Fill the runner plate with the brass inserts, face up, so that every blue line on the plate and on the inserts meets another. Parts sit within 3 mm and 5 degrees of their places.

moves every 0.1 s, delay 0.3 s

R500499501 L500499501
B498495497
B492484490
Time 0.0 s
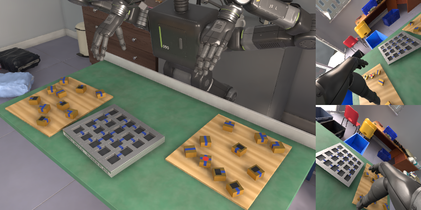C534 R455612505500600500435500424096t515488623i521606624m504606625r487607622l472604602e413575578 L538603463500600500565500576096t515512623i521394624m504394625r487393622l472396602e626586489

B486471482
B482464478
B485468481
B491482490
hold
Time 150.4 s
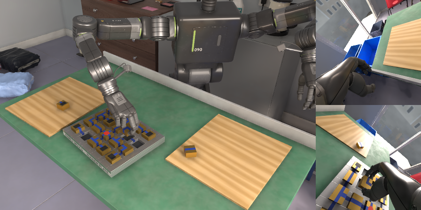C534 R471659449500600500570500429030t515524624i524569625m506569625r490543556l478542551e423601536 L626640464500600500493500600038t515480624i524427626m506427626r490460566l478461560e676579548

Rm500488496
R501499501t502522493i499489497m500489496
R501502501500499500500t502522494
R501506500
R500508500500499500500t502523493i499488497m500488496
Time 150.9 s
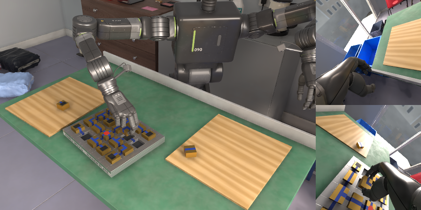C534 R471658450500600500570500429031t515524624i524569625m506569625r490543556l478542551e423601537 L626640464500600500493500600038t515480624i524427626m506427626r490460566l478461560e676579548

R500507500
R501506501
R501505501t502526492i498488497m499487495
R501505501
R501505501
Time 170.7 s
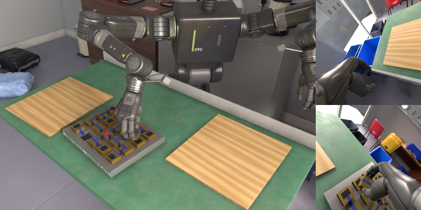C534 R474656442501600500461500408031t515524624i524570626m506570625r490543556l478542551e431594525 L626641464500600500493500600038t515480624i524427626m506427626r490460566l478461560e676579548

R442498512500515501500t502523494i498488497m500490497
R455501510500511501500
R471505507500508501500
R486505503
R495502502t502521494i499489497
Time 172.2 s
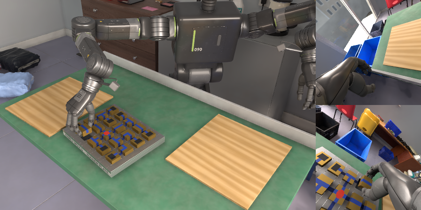C534 R433659450500600500429500429031t515524625i524570626m507570625r490543556l478542551e421604542 L626640464500600500493500600038t515480624i524427626m506427626r490460566l478461560e676579548

hold
hold
R501501502500501500500
R500506502500502500500
R500508502
R500506501
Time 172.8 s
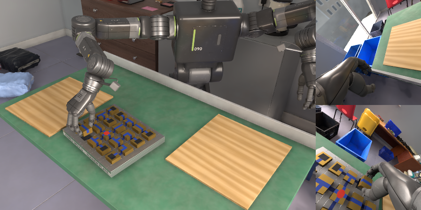C534 R433659450500600500429500429031t515524625i524570626m507570625r490543556l478542551e421603541 L626641464500600500493500600038t515480624i524427626m506427626r490460566l478461560e676578548

R501505501
R501505501
R501505501
R501505501
hold
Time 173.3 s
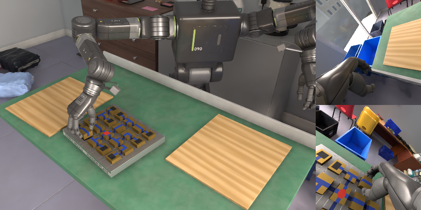C534 R433662450500600500428500431031t515524625i524570626m507570625r490543556l478542551e421604541 L626640464500600500493500600038t515480624i524427626m506427626r490460566l478461560e676578548

R501500501
hold
hold
R500500501t501509498i499495499m500496499
Rt500499500i500499500m500499500
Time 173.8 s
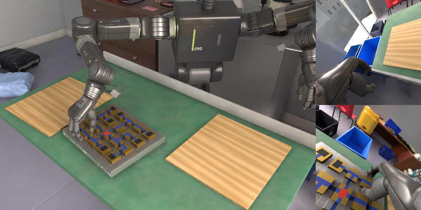C534 R433665450500600500428500431031t515524625i524570626m507570625r490543556l478542551e421604540 L626640464500600500493500600038t515480624i524427626m506427626r490460566l478461560e676578548

Ri500501500m500501500
Rt500499500i500502500m500502500
Rt500498500i500503500m500503500
Rt500497500i500503500m500503500
Rt500496500i500504500m500503500
Rm500503500
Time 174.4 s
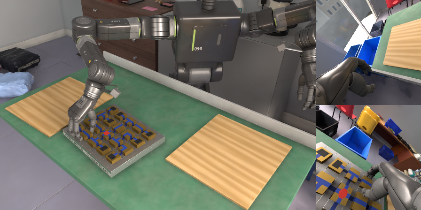C534 R433665450500600500428500431034t515522625i524571626m507572626r490543556l478542551e421604540 L626641464500600500493500600038t515480624i524427626m506427626r490460566l478461560e676578548

R500499501t500496500i500503500
hold
R500499501t500496500i500502500
R500498501
R500495501t500496500i500501500
R500489501t500496500
R501484501i500499500m500498500
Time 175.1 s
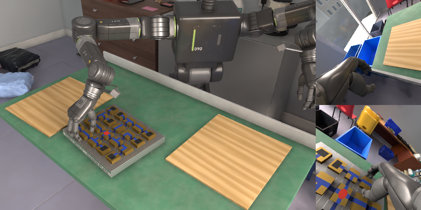C534 R433665450500600500428500431040t515521624i524575626m507576625r490543556l478542551e421604540 L626641464500600500493500600038t515480624i524427626m506427626r490460566l478461560e676578548

R501480501r500500501
R501483501t500502500i500498500r500499502l500499501
Rt500503500i500498500r500498506l501498505
R500497501r500499504l500498504
Rr500499506l501498506
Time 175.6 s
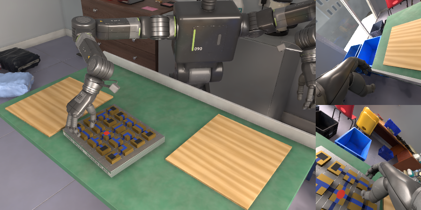C534 R433659450500600500428500431043t515517624i524575626m507574625r490543556l478542551e421604541 L626640464500600500493500600038t515480624i524427626m506427626r490460566l478461560e676578548

Rt500501500r500499505
Rt500497500i500503500m500503500r500499505l501500504 Lt500502500i500498500m500497500
R501495501500497500500t500491500i500509500m500509500r500500502l500500502 Lt500508500i500492500m500492500
R501491501500494500500t500486500i500514500m500514500r500500501 Lt500514500i500487500m500486500
R501485502500489500500t500483500i500517500m500517500 Lt500517500i500483500m500483500
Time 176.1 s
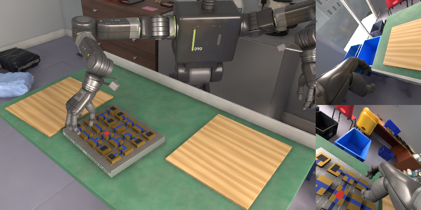C534 R433658450500600500428500431039t515520624i524574626m507574625r490540563l479539557e421603541 L626640464500600500493500600038t515480624i524427626m506427626r490460566l478461560e676578548

R500481503500485500500t500485500i500515500m500515500 Lt500517500i500484500m500483500
R501479504499482500500
R502480506499481500500
R502480508500480500500
R502482509500481500500
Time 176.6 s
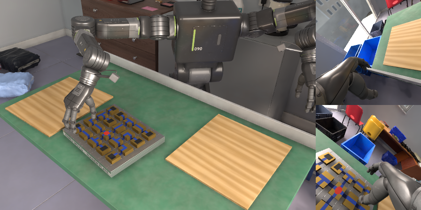C534 R433652450500600500441500419080t515500624i524594626m507594626r490540566l478539559e420604544 L626640464500600500493500600078t515499625i524406626m506406626r490460566l478461560e676578548

R502484511500481500500
R503486513500480500500
R503488515500480500500
R504489517500481499500
R504491518500481499500
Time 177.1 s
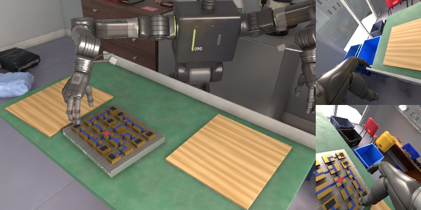C534 R434644454500600500468500405085t515497624i524596626m507597626r490540566l478539559e418607552 L626640464500600500493500600085t515503624i524404626m506403626r490460566l478461560e676578548

R504493519500481500500e498513514
R504496519500482500500
R504498518500484500500
R503499514500489500500
R502501510500493500500
